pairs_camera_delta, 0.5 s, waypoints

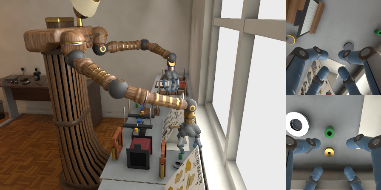R 282 327 1313, 6 94 34, 80 -25 55, 83, tips 0 -51 178, 51 0 179, 0 51 179, -51 0 179. L 239 -43 1851, 2 94 34, 46 -31 83, 38, tips 0 29 179, 29 0 179, 0 -29 179, -29 0 179. Base. Camera 835, -2 -94 -34

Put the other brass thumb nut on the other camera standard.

R: position x=+1 y=+51 z=+18 rotation rx=+0.1 ry=+0.1 rz=+0.1 grip=+1 thumb thumb_x=+0 thumb_y=+0 thumb_z=+0 index index_x=+0 index_y=+0 index_z=+0 middle middle_x=+0 middle_y=+0 middle_z=+0 ring ring_x=+0 ring_y=+0 ring_z=+0 | L: position x=+0 y=+0 z=+0 grip=+1 thumb thumb_x=+0 thumb_y=+0 thumb_z=+0 index index_x=+0 index_y=+0 index_z=+0 middle middle_x=+0 middle_y=+0 middle_z=+0 ring ring_x=+0 ring_y=+0 ring_z=+0 | base forward=+0 left=+0 turn_left=+0.0
